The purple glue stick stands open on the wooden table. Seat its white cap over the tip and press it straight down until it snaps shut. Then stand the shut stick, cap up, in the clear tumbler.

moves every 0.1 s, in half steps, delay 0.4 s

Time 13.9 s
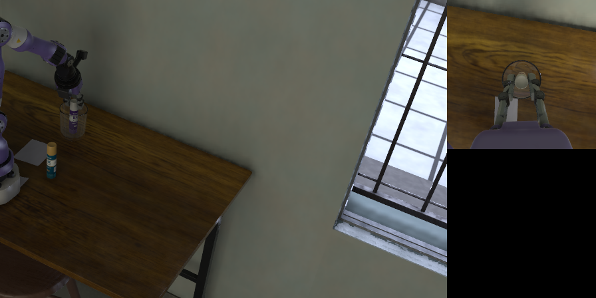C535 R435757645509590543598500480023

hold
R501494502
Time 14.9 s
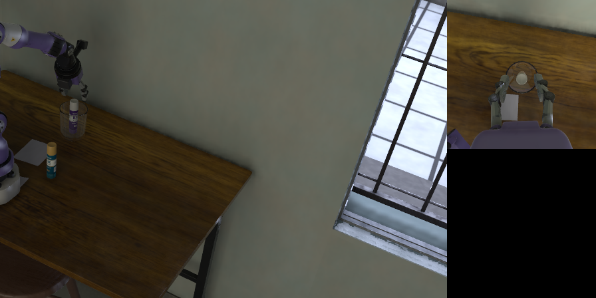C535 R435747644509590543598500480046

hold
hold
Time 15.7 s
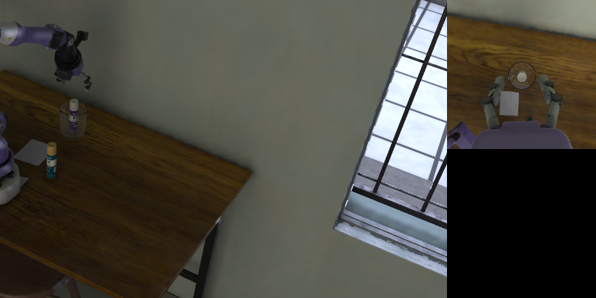C535 R435742644509590543598500480062

hold
hold
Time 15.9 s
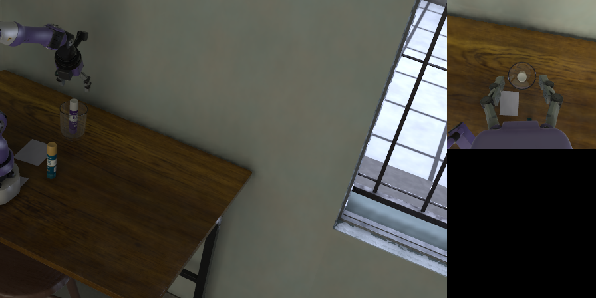C535 R435742644509590543598500480062

done
